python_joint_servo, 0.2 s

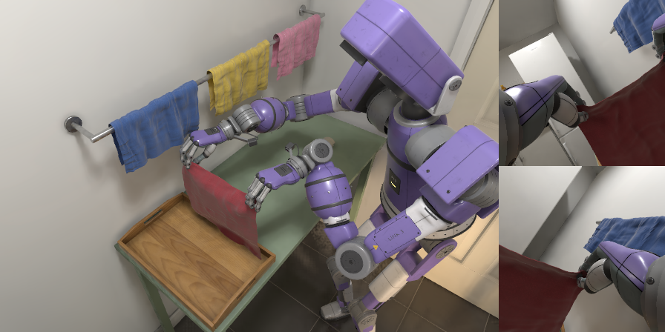R joints 45 50 -22 114 28 -40 31, 596 -229 286, 62 16 -77, 75 18 64, 0, tips 14 44 122, 21 54 125, 4 57 124, -12 51 120. L joints 55 -1 -65 119 -49 -111 58, 461 -30 287, 63 16 -76, -71 -30 -64, 0, tips 16 -42 123, 22 -52 125, 4 -52 124, -12 -46 121. Torso joints 482. Base. Camera 620 554 972, -19 -71 -68, -96 28 -2
right.servo_j([0.787, 0.881, -0.381, 1.981, 0.488, -0.694, 0.534])
right.gripper.move(0.000)
right.move_thumb(0.014, 0.044, 0.122)
right.move_index(0.021, 0.054, 0.125)
right.move_middle(0.004, 0.057, 0.124)
right.move_ring(-0.012, 0.051, 0.120)
left.servo_j([0.952, -0.023, -1.127, 2.071, -0.858, -1.943, 1.010])
left.gripper.move(0.000)
left.move_thumb(0.016, -0.042, 0.123)
left.move_index(0.022, -0.052, 0.125)
left.move_middle(0.004, -0.052, 0.124)
left.move_ring(-0.012, -0.046, 0.121)
torso.move(0.482)
base.move(0.000, 0.000, 0.000)

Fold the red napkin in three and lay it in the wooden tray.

right.servo_j([0.843, 0.852, -0.430, 1.931, 0.511, -0.709, 0.504])
right.move_thumb(0.016, 0.052, 0.119)
right.move_index(0.020, 0.047, 0.122)
left.servo_j([0.907, -0.026, -1.060, 2.056, -0.853, -1.884, 0.990])
left.move_thumb(0.016, -0.052, 0.119)
left.move_index(0.020, -0.044, 0.122)
left.move_middle(0.004, -0.050, 0.124)
